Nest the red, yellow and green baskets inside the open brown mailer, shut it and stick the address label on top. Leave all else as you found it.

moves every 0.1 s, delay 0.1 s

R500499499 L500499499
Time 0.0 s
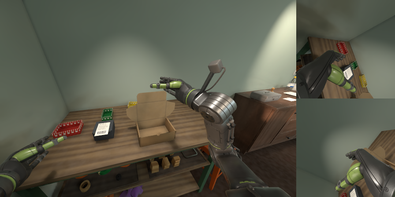C526 R510529343409496541541503591096t515488623i521606624m504606625r487607622l472604602e578598312 L415572309532510594589464473096t515512623i521394624m504394625r487393622l472396602e403624223 E475526

E510505
E535516
E564530
E584540
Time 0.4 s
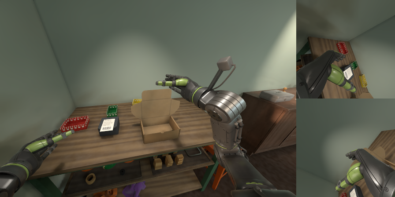C528 R520528342412497548548503588096t515488623i521606624m504606625r487607622l472604602e584597306 L422571315540510591587464466096t515512623i521394624m504394625r487393622l472396602e404623231 E480528

E584540
E561529
hold
hold
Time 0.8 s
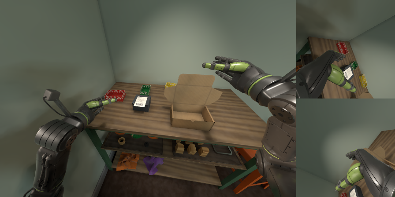C537 R559524330433497574574503567096t515488623i521606624m504606625r487607622l472604602e608592274 L457567337568510573571464439096t515512623i521394624m504394625r487393622l472396602e412619263 E499537

hold
hold
hold
hold
L495501519501504506500t500498501i500502501m500502500r500503500l500502501
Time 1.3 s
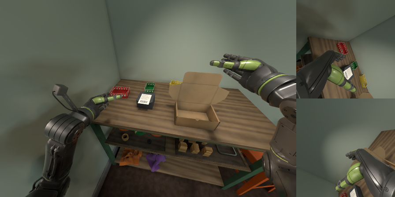C538 R560523329434497575575503566096t515488623i521606624m504606625r487607622l472604602e608592272 L459566337569510572570464438096t515512623i521394624m504394625r487393622l472396602e413619265 E500537

L491503539501507513500t500489501i500512501m500512500r500512500l500509505
L489503545501508515500r500512500
L490503542501508515500t500487500i500512500m500512500r500512500e482479513
L491502538502508516500t500488500i500511500m500512500r500512500l501511503
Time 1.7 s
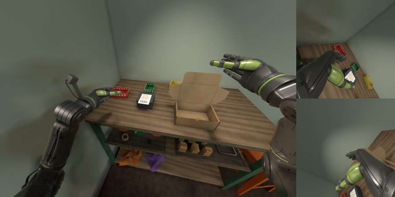C538 R560524329434497575575503566096t515488623i521606624m504606625r487607622l472604602e608592272 L456569355573524564568480430079t515500624i521407625m504406625r487406622l472405607e406611269 E500537

L491501536502508516500t500487500i500512500m500512500r500512500l501511502
L492501533502508516500t500486500i500512500m500512500r500512500l500512501
L493502531502508516500t500488500i500511500m500512500r500512500l500509499
L493502530501508516500t499500500i500501500m500501500r500506500l499504499
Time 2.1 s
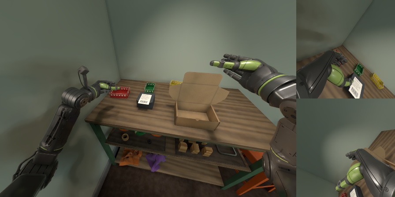C538 R560524329434497575575503566096t515488623i521606624m504606625r487607622l472604602e608592272 L453570368573538556562495422052t515487624i521420625m504419625r488419622l473418609e402605274 E500537

L493502528501508515500t500493499i500504499m500502499r500505500l500505500
L494502525502508515500t500498500i500504500m500505500r500503500l500504500
L495502523502508516500m500505500r500503500
L495503521501508516500t500498500m500504500
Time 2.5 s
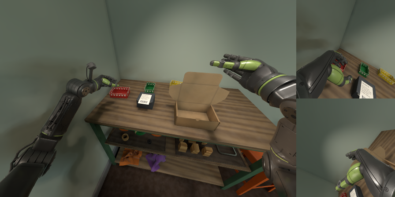C538 R560524329434497575575503566096t515488623i521606624m504606625r487607622l472604602e608592272 L450573380569554548551510415041t515481624i521425625m504424625r488425622l472424609e401596280 E500537

L495503520501508516500t501492499i500504499
L494504519502507516500t501481496i500509498m500504499
L495505517502507515500t500498500i500502500m500501500
L495507515501508515500t499505501i500497501
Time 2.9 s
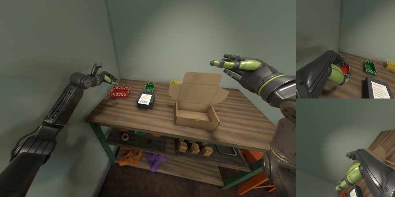C538 R560524329434497575575503566096t515488623i521606624m504606625r487607622l472604602e608592272 L448575389560569541537523410025t516470622i521432624m504428625r488427622l473425609e402588286 E500537

L495507514501508515500
L495509513502507516500
L495510513502507516500
L495512512501508516500
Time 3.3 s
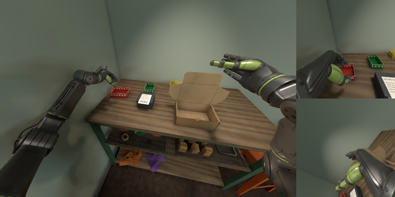C538 R560524329434497575575503566096t515488623i521606624m504606625r487607622l472604602e608592272 L445580396547581536519531407036t515478624i521428626m504427625r488427622l473425609e404583290 E500537

L495514511501508516500
L495515510501507515500
L493517510502507515500
L493520510501508516500
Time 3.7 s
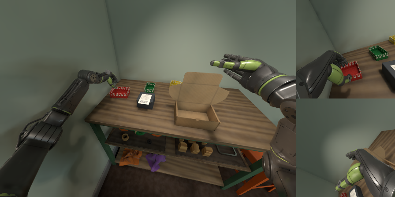C538 R560524329434497575575503566096t515488623i521606624m504606625r487607622l472604602e608592272 L442587401531589533500534406036t515478624i521428626m504427625r488427622l473425609e407579293 E500537

L493521510501508516500
L493523510501507516500
L493524509501507515500
L495514505501504509500
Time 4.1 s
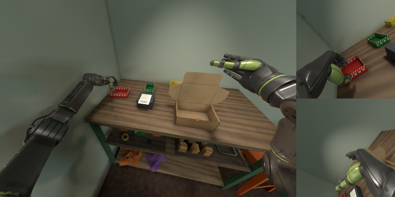C538 R560524328434497575575503566096t515488623i521606624m504606625r487607622l472604602e608592272 L438599406510595531478533408036t515478624i521428626m504427625r488427622l473425609e412577297 E500537

L498504501
hold
hold
hold
hold
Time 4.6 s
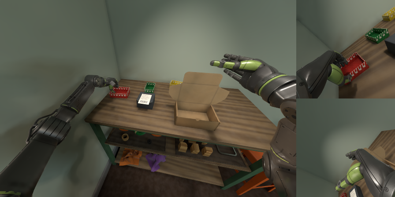C538 R560524328434497575575503566096t515488623i521606624m504606625r487607622l472604602e608592272 L437600407508595532477533408036t515478624i521428626m504427625r488427622l473425609e413577297 E500537

L499498498
hold
L500498498
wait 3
L499509508500501500500t500495500i500506500m500504500r500505500l500505500
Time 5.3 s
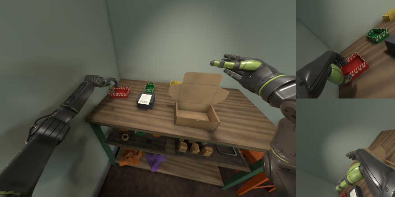C538 R560524328434497575575503566096t515488623i521606624m504606625r487607622l472604602e608592272 L437600407508595532477533408036t515478624i521428626m504427625r488427622l473425609e412577297 E500537

L498520516500502500500
L498524516i500506500m500504500r500505500l500505500
R500499499 L498522511t500496500i500506500m500504500r500505500l500505500
L499520505t500497500i500506500m500504500r500505500l500505500
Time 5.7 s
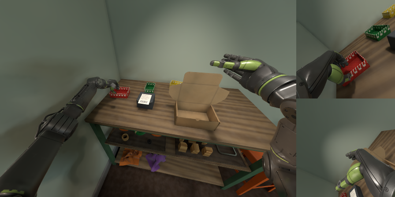C538 R560524329434497575575503566096t515488623i521606624m504606625r487607622l472604602e608592272 L437607412509595531475532409027t515474624i521433626m504431625r488431622l472429609e420575301 E500537

L500518500t500497500i500506500m500504500r500505500l500505500
L500510498t500496500i500506499m500504500r500505500l500505500
Li500506500m500504500r500505500l500505500
L500499499t500496500i500506500m500504500r500505500l500505500
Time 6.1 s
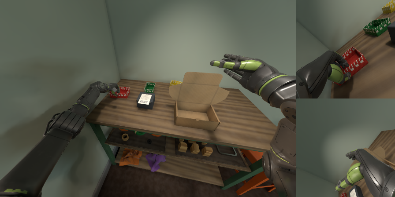C538 R560523328434496575575503566096t515488623i521606624m504606625r487607622l472604602e608592272 L437615414509595531475533409018t515471624i521440626m504436625r488437622l472435609e425575302 E500537

Lt500496500i500505500m500505500r500505500l500505500
Lt500496500i500506499m500505500r500505500l500505500
Lt500496500i500504500m500505500r500505500l500505500
Lt500496500m500505500r500505500l500505500
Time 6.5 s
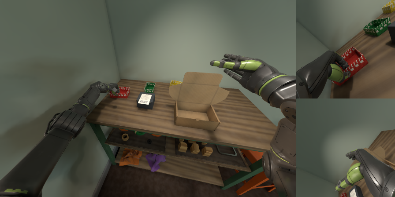C538 R560524328434497575575503566096t515488623i521606624m504606625r487607622l472604602e608592272 L437615414509595531475533409007t515466624i521447625m504441625r488443622l472442609e426574302 E500537

L499497498t500501500i500499500m500505500r500504500
L499493498t500501500i500500499m500505500
L500486498t500496499i500504499m500500499r500505500l501505500
L500474498t501490497i500506498m500500499r500501500l501502500
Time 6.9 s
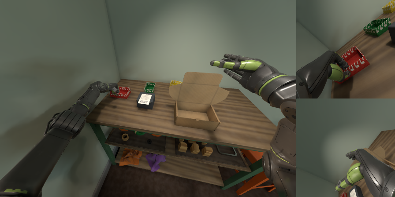C538 R560524328434497575575503566096t515488623i521606624m504606625r487607622l472604602e608592272 L437614414509595531475533409003t515466625i521447626m504447625r488448622l472446609e426574302 E500537

L500467498500501500500t501484495i499510497m500500499r500504499l501504500
L500477498t502484495i499511496m500502499l500502500
L500492498r501504498
hold
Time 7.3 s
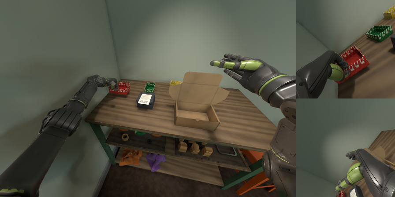C538 R560523328434496575575503566096t515488623i521606624m504606625r487607622l472604602e608592272 L437604414509595531474532409000t515463624i521449626m504448624r487450622l473450609e423571302 E500537

Lt501486495
L500496497r500502499
L500481492
L499466486e476498492
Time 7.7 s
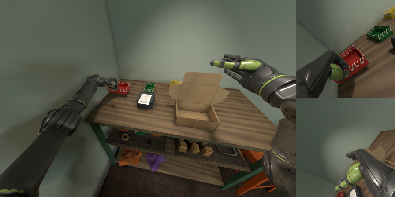C538 R560524328434497575575503566096t515488623i521606624m504606625r487607622l472604602e608592272 L437603414509595531474532409000t515463624i522449626m504448624r488451622l472451609e423571302 E500537

L499459482e474495490
L499460480e478493492
L500461479
L500466479
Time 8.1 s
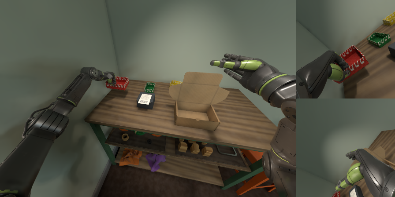C538 R560523328434496575575503566096t515488623i521606624m504606625r487607622l472604602e609592272 L437588407509595531475533409000t515463624i522449626m504448624r487451622l472451609e412570299 E500537

L500478486
hold
hold
hold
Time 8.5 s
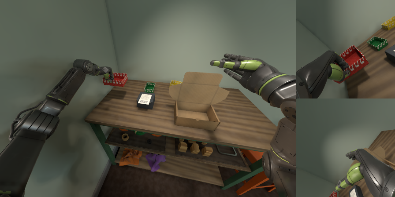C538 R560523328434497575575503566096t515488623i521606624m504606625r487607622l472604602e608592272 L436579402508595531475532409000t515463624i522449626m504448624r487451622l472451609e407568297 E500537

hold
hold
B502499496
B507497483
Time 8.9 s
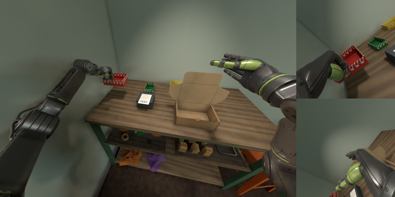C538 R560523328434497575575503566096t515488623i521606624m504606625r487607622l472604602e608592272 L437579402509595531475532409000t515463624i522449626m504448624r487451622l472451609e407568296 E500537

B514493465
Li498511496 B520489450
B523487440
L503499500 B525486436
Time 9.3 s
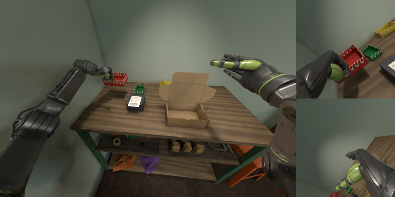C538 R560523329434497575575503566096t515488623i521606624m504606625r487607622l472604602e607592274 L437579402509595531475532409000t515463624i522449626m504448624r487451622l472451609e406568294 E500537

B524486439
B521488447
B515492460
B508496477
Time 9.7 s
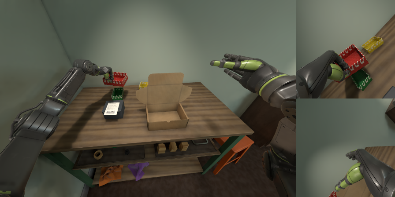C538 R560524328434497575575503566096t515488623i521606624m504606625r487607622l472604602e607592272 L436579401509595531474532409000t515463624i522450626m504448624r487451622l472451609e405568293 E500537

B504499490
B507499486
B514498469
B521496452
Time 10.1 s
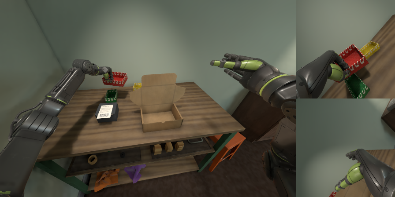C537 R560523329434496575575502566096t515488623i521606624m504606625r487607622l472604602e609592274 L436578402509594532475533409000t515463624i521450626m504449624r487451622l472451609e408568298 E500537

B526495441
B528495436
B527495437
B524495444
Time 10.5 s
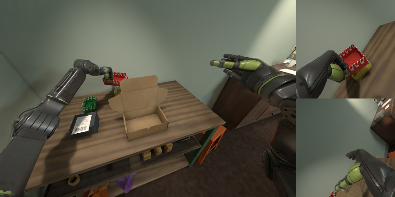C538 R560524329434497575575503566096t515488623i521606624m504606625r487607622l472604602e607592273 L437579402509595531474532409000t515463624i521450626m504449624r487451622l472451609e405568292 E500537

B519496457
L499497497501500500500 B512498473
B504500489
L498498497
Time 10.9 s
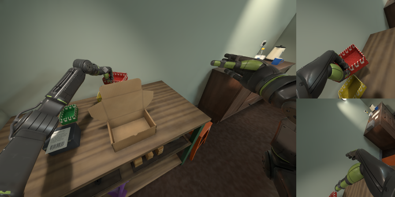C538 R560524328434497575575503566096t515488623i521606624m504606625r487607622l472604602e608592271 L436579401508595531474532409000t515463624i521450626m504449624r487451622l472451609e406568295 E500537

hold
hold
hold
hold
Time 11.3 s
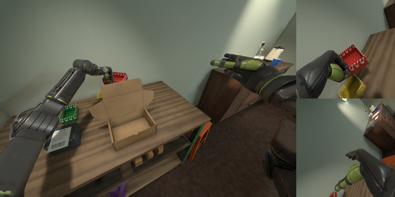C538 R560523328434496575575503566096t515488623i521606624m504606625r487607622l472604602e609592273 L436579402509594532475533409000t515463624i521450626m504449624r487451622l472451609e407568297 E500537

hold
hold
hold
hold
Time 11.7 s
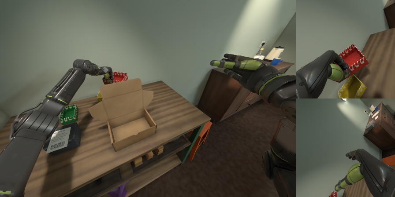C538 R560523328434497575575503566096t515488623i521606624m504606625r487607622l472604602e608592272 L436579402509595531474533409000t515463624i521450626m504449624r487451622l472451609e407568296 E500537

L501478488500496500500
L504457477500491500500
L507450470501489500500
L510455467500490501500
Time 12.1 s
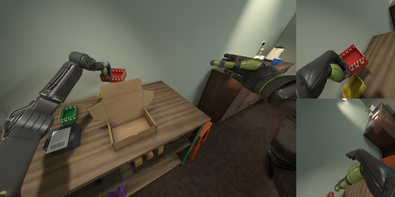C538 R560523328434496575575503566096t515488623i521606624m504606625r487607622l472604602e609592272 L438565393505594533484533407000t515463624i521450626m504449624r487451622l472451609e403564295 E500537

L512458465500491501500
L516460463500491500500
L518463461500491500500
L520466460499492500500
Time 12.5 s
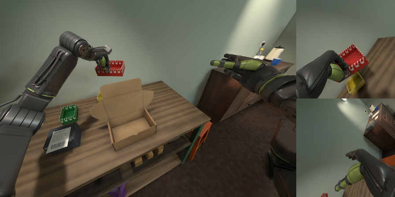C538 R560523329434497575575503566096t515488623i521606624m504606625r487607622l472604602e608592272 L444548378500594534498534406000t515463624i521450626m504449624r487451622l472451609e402558295 E500537

L522469458499492499500e505479503
L523471457499492499500
L525474456499493500500
L527478455499493500500e510471502
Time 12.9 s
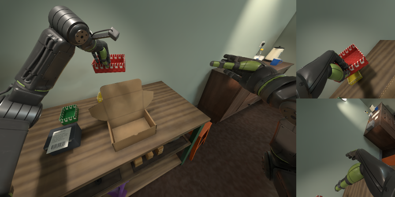C538 R560524329434497575575503566096t515488623i521606624m504606625r487607622l472604602e608593272 L452537362497594534508534406000t515463624i521450626m504449624r487451622l472451609e404551296 E500537

L528481454498493499500e507461497
L527484453498494499500e507458494
L529488452498494499500e508454490
L530493453498494499500e509448484
